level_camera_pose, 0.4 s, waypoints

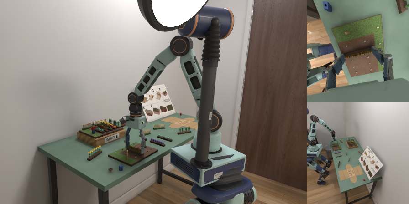R -83 507 1108, 0 100 0, -81 0 59, 99. Base. Camera 554, 1 22 98, 100 -3 0
R479627527500600500419500559099 B500500500

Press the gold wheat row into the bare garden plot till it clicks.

R479630527500600500419499559089
